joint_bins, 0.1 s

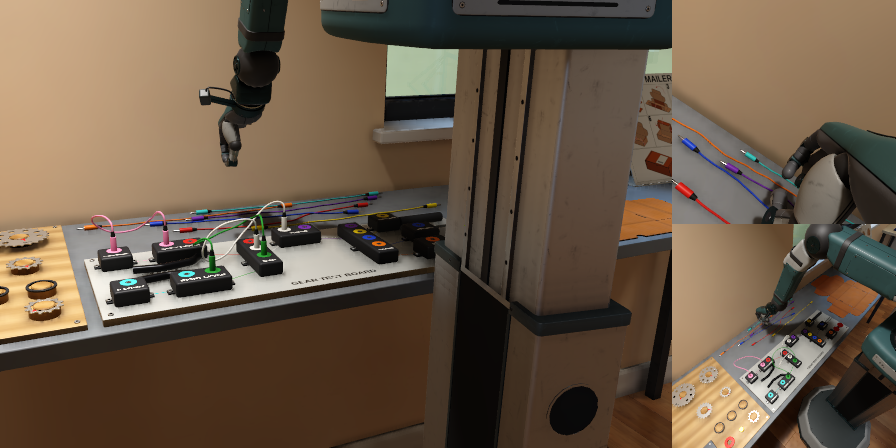R joints 80 73 85 -17 9, 183 -608 123, 10 -1 -100, 4 -100 1, 7, tips 18 31 106, 18 62 108, 6 43 74. Torso joints 897. Base. Camera 347 693 426, -27 -91 -31, -96 28 2

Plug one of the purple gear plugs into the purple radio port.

128 144 102 140 122 18 128 128 128 128 128 128 128 128 128 128 128 128 128
